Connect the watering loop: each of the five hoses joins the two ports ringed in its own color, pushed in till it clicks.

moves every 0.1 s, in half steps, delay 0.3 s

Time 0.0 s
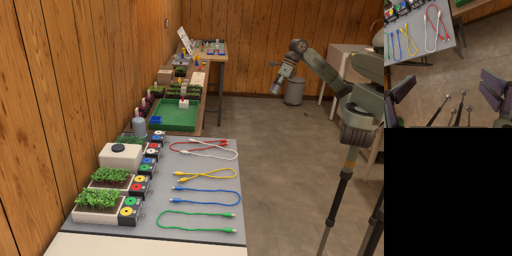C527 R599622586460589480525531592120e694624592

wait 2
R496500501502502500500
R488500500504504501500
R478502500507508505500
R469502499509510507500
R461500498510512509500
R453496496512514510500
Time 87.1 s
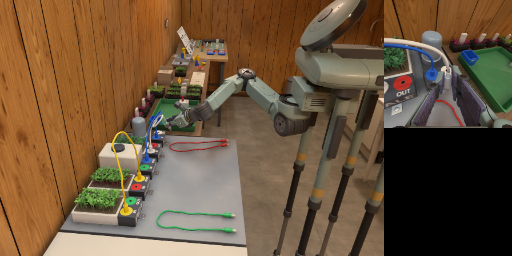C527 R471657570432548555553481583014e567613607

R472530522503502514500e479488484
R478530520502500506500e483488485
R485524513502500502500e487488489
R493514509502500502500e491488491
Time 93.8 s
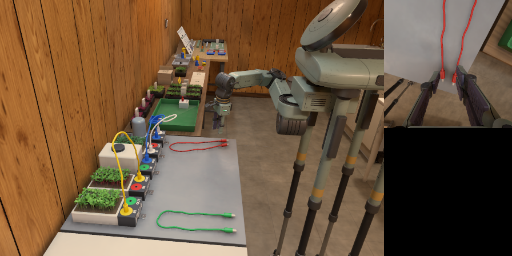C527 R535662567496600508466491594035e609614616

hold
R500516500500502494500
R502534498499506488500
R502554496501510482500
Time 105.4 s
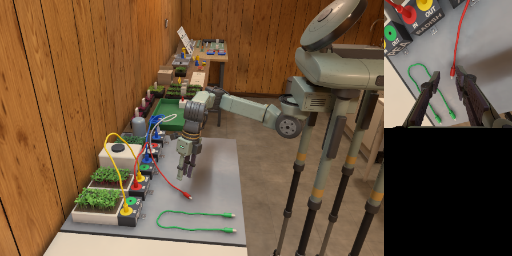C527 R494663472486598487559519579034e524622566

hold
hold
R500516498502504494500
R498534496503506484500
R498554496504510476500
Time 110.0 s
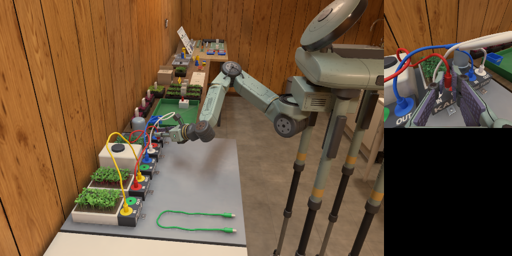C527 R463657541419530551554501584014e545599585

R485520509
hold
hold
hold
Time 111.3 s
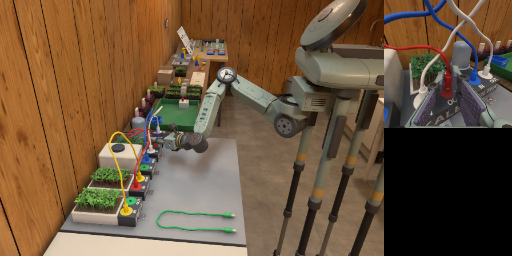C527 R457667547418522553553498584014e541606584

hold
R498514500498500496500
R498522502496500494500
R496528502496500494500
R496532502495500492500
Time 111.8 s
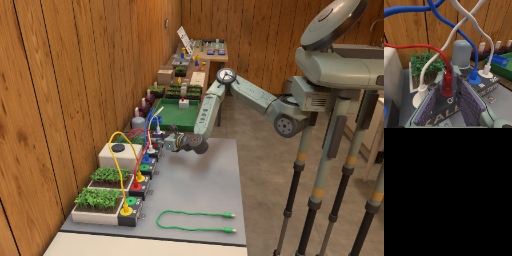C527 R457668547418521553553498585014e540607584

R496536502
R496540502
R496538502
R494542502
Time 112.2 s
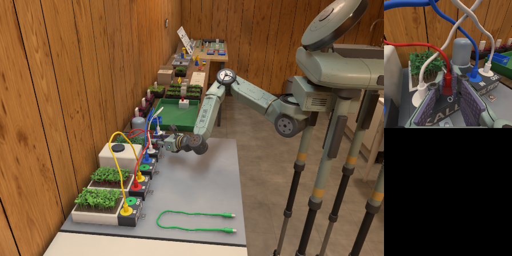C527 R457669547418523553554498584014e540608584

R494546502
R494550502
R494552502493500489500
hold
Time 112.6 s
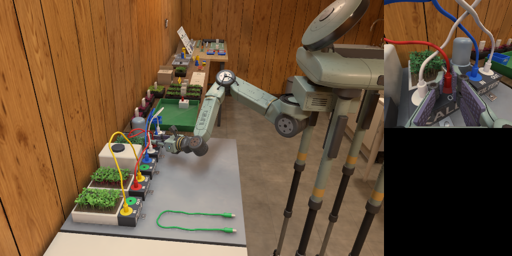C527 R457670547418521553554498584014e539609584

hold
R498524502496500494500e502496500
R500504500498500498500
R500496500500500498500
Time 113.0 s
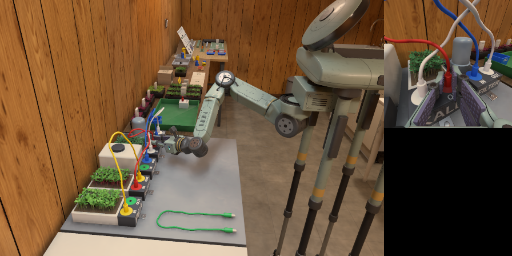C527 R457670547418520553554498584014e538610584

R500494500
R500492500
hold
R500492500500500502500
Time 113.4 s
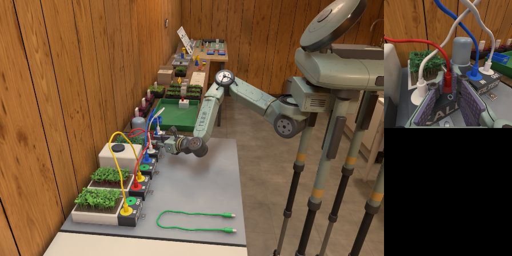C527 R457670547418521553554498584014e539609583

hold
R500492500500500502520
hold
hold
R502506500
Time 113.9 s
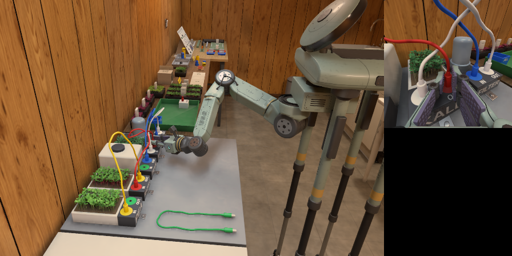C527 R457670547418522553554498584014e539608584

hold
hold
hold
R508500495
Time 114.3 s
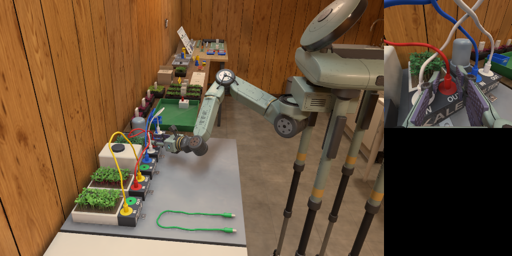C527 R457669547418521553554498584034e539608584

R515494489
R530484479498500496500
R542472472493500491500
R553456466486500481500
R559444459481500469500
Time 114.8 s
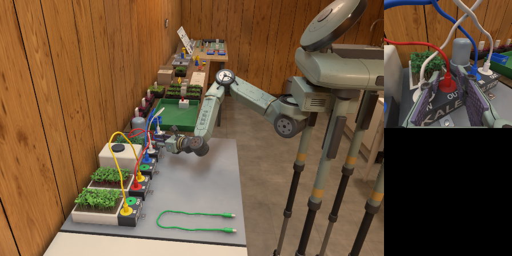C527 R458669546418521553554498584034e539608583

R562448443477498462500e530472520
R562460429474494458500e511508517
R561476415476490456500
R561490407476486458500
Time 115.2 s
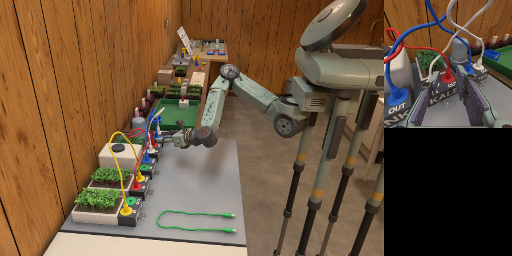C527 R469661539422536551554498584034e544601586

R562494401475484460500
R562496399475484460500e476500474
R562496397475482460500e473502470
R562496397473482462500
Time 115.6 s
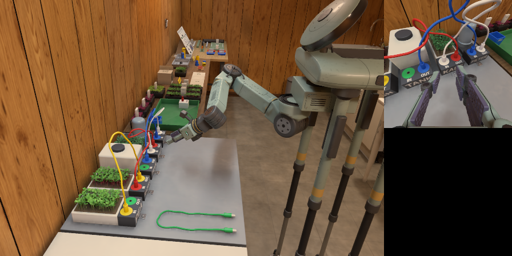C527 R482654522434565537547498588034e544602586

R564498396471482462500
R562500397473482464500
R564504396479482468500
R562512397484482473500
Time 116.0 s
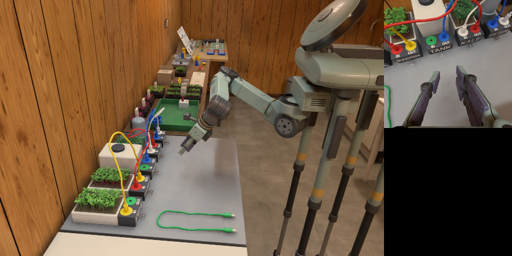C527 R495653501451586516536503593034e539604581

R560520401490484477500
R562526401492484479500
R562526401494484480500e459522419
R558524405493484483500e465524421
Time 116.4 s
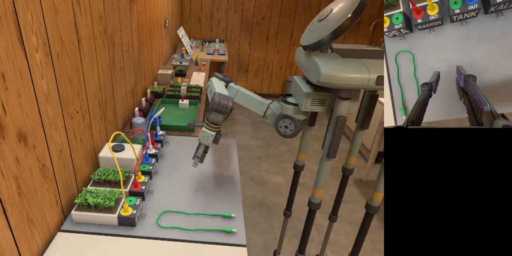C527 R507654480471596497526510596034e531609571

R558524405493484483500e469526418
R553524413495486484500
R541516434495490488500
R527510460495494492500
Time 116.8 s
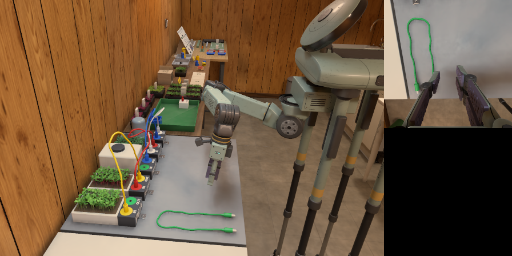C527 R520659460486599491516512598034e522612555

R514506481
R503502494498498498500
hold
hold
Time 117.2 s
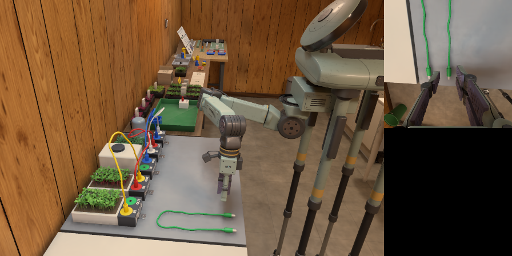C527 R529663445495599487510513599034e518616542

R500514498503500494500
R500532498509500485500
R502556496514498475500
R502568496518498470500
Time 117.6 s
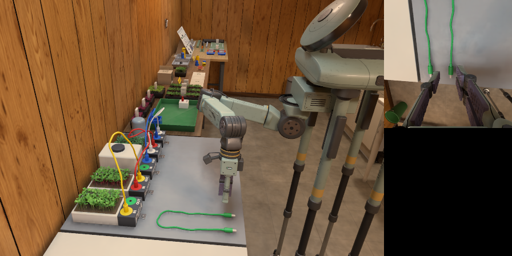C527 R529663445496599486509514599034e518616542

R502566496514498477500
R500552498507500487500
R500536500
R500524500
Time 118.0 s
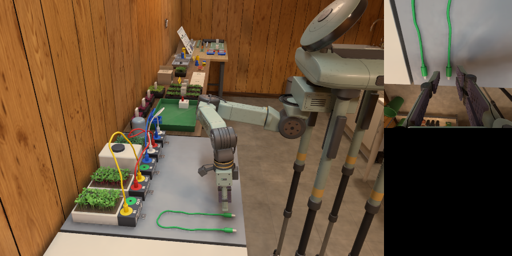C527 R530673444512599495509504599034e517623537

hold
R500504500
hold
hold
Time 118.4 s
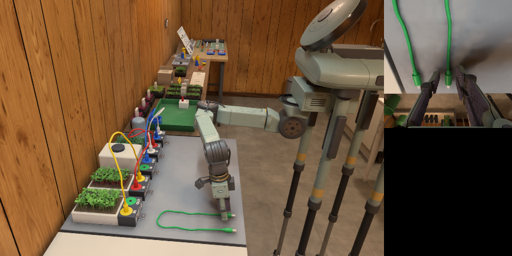C527 R530682444518598498509500600034e516628535

R500500500500500500466
hold
hold
hold
hold
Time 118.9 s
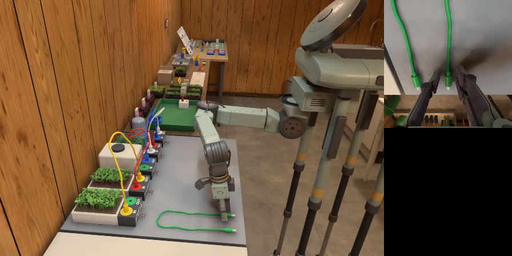C527 R530682444517598498509500600032e516628535

hold
hold
hold
hold
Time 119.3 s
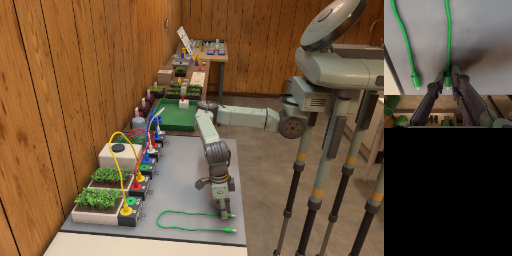C527 R530682444517598498509500600015e516628535

hold
R500498500
R500486500
R498472500
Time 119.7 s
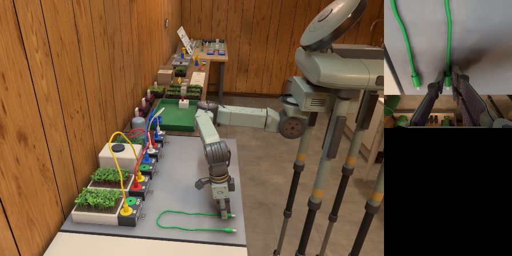C527 R530682444517598498509500600015e516628535

R491454507501500508500e502476504
R479442516499502518500
R459442533499504536500
R438452551500504552500
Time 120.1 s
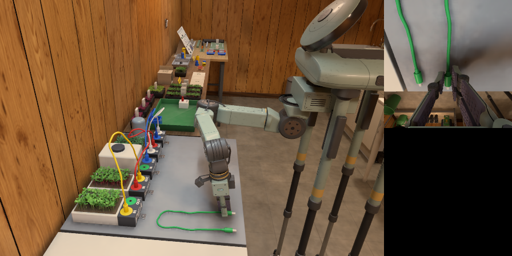C527 R529679444517599498510500600015e516626535

R421460563499506564500
R411464569500508570500
R409472570503508566500e529448558
R410476572507508560500
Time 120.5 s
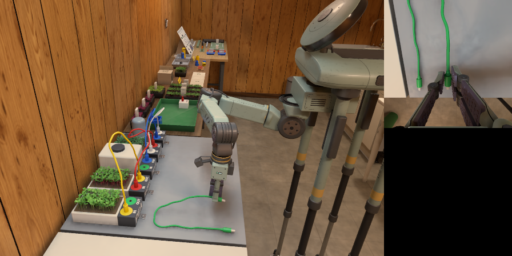C527 R519667452488599498511504599015e518616541

R410482574512510553500
R410484576514510547500e517490533
R410486574516510547500e507512534
R410488574514510545500
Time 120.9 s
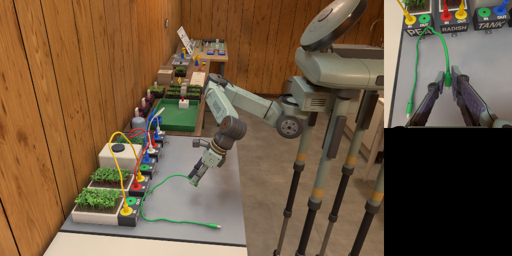C527 R501662467445584502514507599015e525604554

R408486576514510547500
R412486575514508547500
R416488571514508545500
R417494567512508543500
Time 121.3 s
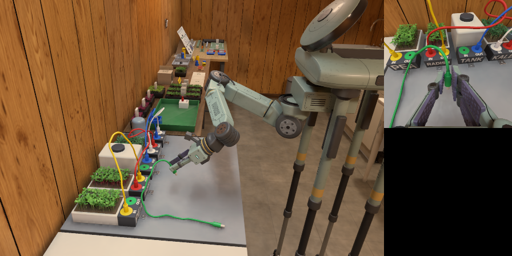C527 R482659482422561514520502598015e527603561

R426504554509506535500
R441518539506502526500
R454530524505502516500e490520495
R465536513503500510500e487520489
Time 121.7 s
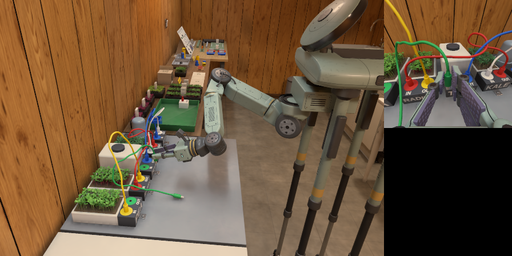C527 R465656497408532523525501597015e530602565

R474530504e489514485
R484520503500500502500e495498488
hold
R498504500
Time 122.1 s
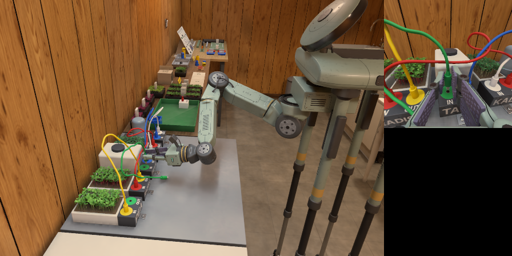C527 R455662501405521525525500597015e528606565

hold
hold
hold
hold
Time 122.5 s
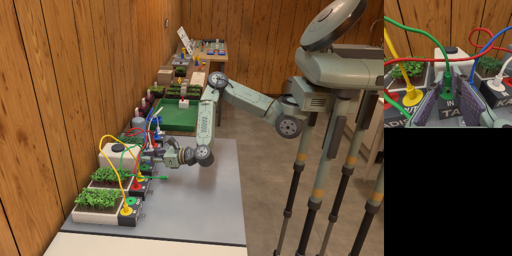C527 R454664501405521525525500597015e527606563

hold
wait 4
R498508502
R498516502
R498522502
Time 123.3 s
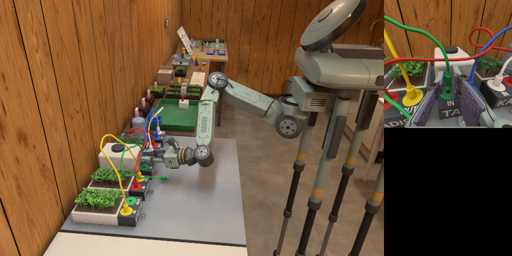C527 R454664501405521525525500597015e527606563

R500522500
R500514500
hold
hold
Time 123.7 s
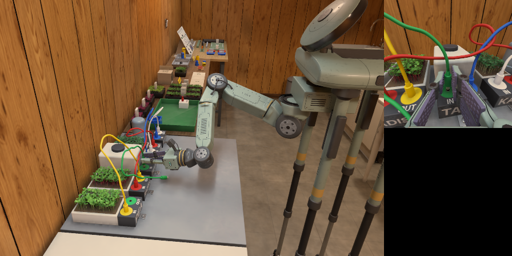C527 R454667502405521525525500597015e527608563

hold
R498516500498500496500
R496524500497500492500
R496530500
R496534500497500492500
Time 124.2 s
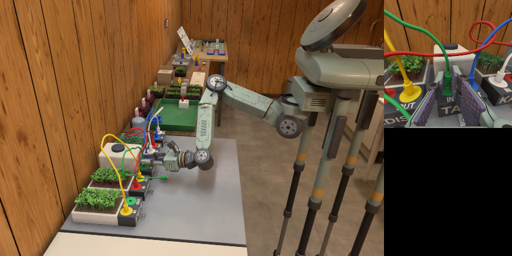C527 R454668502405520525525500597015e526609563

R494538500
R494542500499500490500
R494546500
R494550502
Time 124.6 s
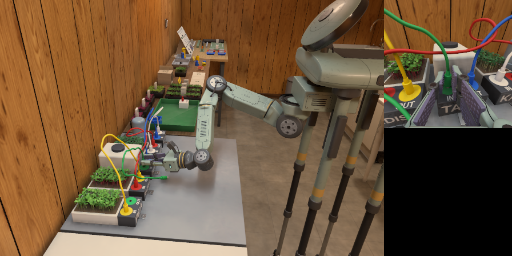C527 R454669502405520525526501597015e526610563

R494554502497498486500
R494554502
R494552502
hold
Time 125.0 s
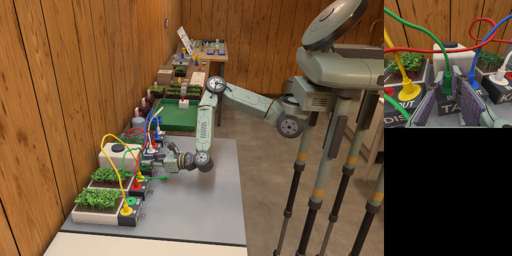C527 R454669502405519526526501597015e525611562

hold
R496526500499500492500e500496498
R498504500500500498500e502488498
R498496500500500498500e504486502
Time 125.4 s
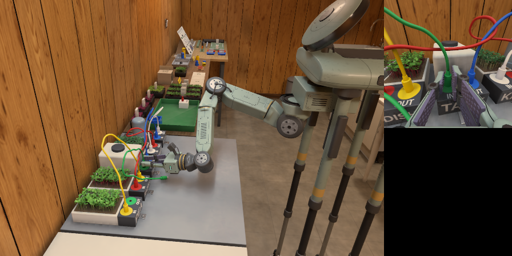C527 R454670502405519525526501597015e525612562

R498492500
hold
hold
R500492500500500502519
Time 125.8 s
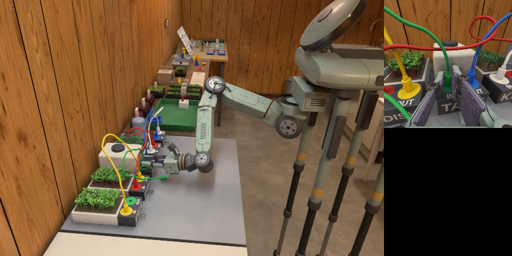C527 R454670502405519525526501597015e525610562

hold
R500496500
hold
hold
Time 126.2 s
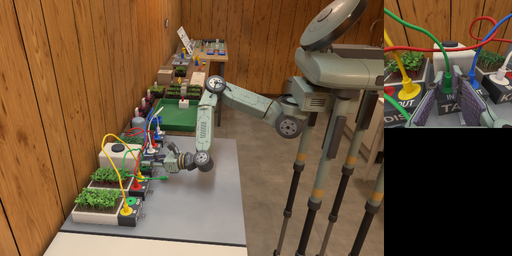C527 R454669502405519525525501597019e526610562

hold
R504500500
R512498497
R528490494498500498500
R543478488497500492500
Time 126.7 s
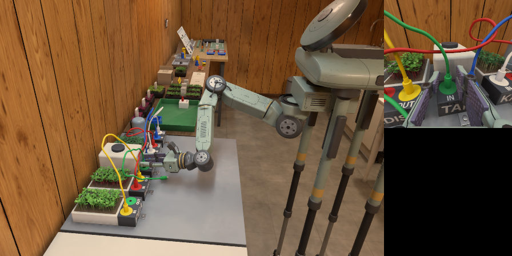C527 R454669502405519525526501597034e526609562

R557462485496500480500
R567446484493500466500
R571442486490498449500e538472553
R571452490489494435500e536506569
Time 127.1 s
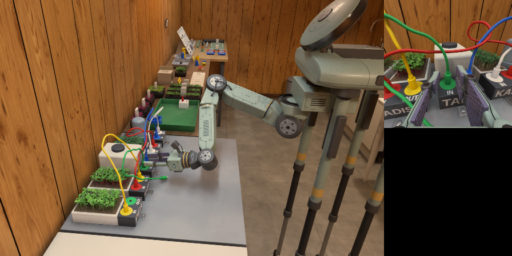C527 R459667500405521525525501597034e527608563

R568468496488488425500e528536570
R564480501487480419500e523540558
R552488500486478429500
R538492499488484449500
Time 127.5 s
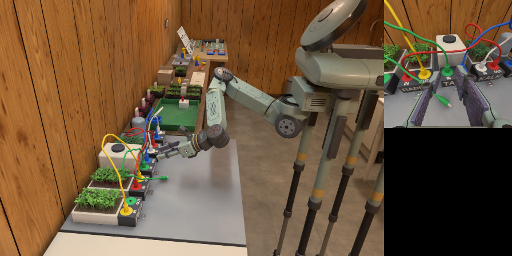C527 R473656498417552521524499597034e533603572

R524496500493490468500
R510500499497496486500
hold
hold
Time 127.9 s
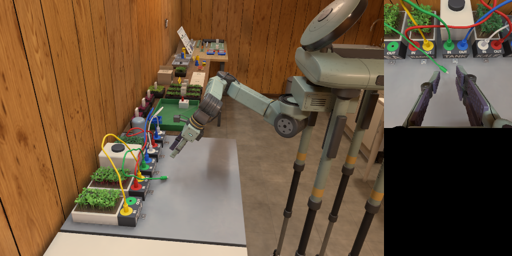C527 R484653498449586506510499599034e537609581

hold
hold
R494508500502490496500
R490516499505480492500
R482526497507468487500
